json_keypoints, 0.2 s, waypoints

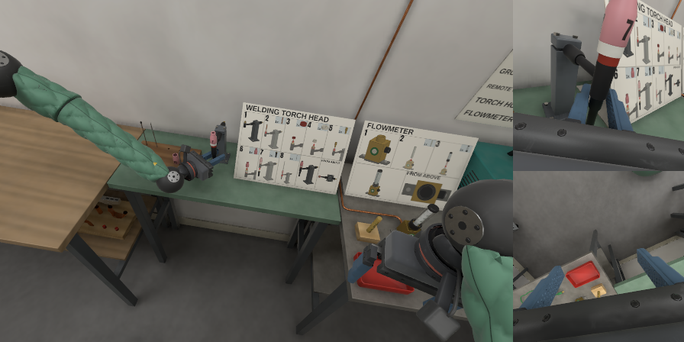R 499 -612 1211, 0 0 -100, 0 100 0, 110. L 873 -92 960, 93 -35 -9, -35 -94 0, 25. Base. Camera 289 -422 1604, 65 19 -73, 38 -92 10
{"right": {"points": [499.2, -611.7, 1331.2, 498.8, -676.6, 1211.1, 498.9, -546.6, 1211.3]}, "left": {"points": [761.6, -50.4, 971.0, 865.5, -113.5, 960.3, 881.4, -71.1, 960.3]}, "base": [0.0, 0.0, 0.000]}

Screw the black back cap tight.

{"right": {"points": [497.0, -610.2, 1332.8, 496.8, -675.2, 1212.8, 496.9, -545.2, 1212.9]}, "left": {"points": [741.4, -41.3, 974.2, 845.5, -104.2, 963.7, 861.3, -61.7, 963.7]}, "base": [-0.2, 0.0, 0.000]}
